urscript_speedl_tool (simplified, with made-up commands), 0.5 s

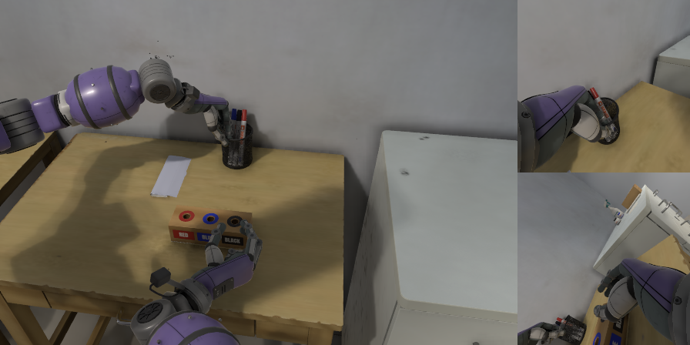R -50 587 553, -2 0 100, 100 5 2, 25, tips 15 27 124, 24 67 126, 6 66 125, -10 40 67. L -79 589 847, 33 93 -19, -51 0 -86, 0, tips 15 -38 124, 16 -54 126, 6 -43 75, -10 -40 67. Base. Camera 1428, 0 63 77, 100 0 0

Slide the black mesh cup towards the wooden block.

right: speedl(in_tool([0.000, 0.000, 0.000, 0.00, 0.00, 0.00]), a=5)
right: rq_move(188)
right: set_thumb([0.000, 0.000, 0.000])
right: set_index([0.000, 0.000, 0.000])
right: set_middle([0.000, 0.000, 0.000])
right: set_ring([0.000, 0.000, 0.000])
left: speedl(in_tool([0.013, 0.015, -0.002, 0.04, 0.00, -0.09]), a=5)
left: rq_move(255)
left: set_thumb([0.002, -0.009, -0.005])
left: set_index([0.001, 0.009, -0.003])
left: set_middle([0.000, 0.000, -0.009])
left: set_ring([0.000, 0.000, -0.009])
set_base([0.000, 0.000, 0.000])
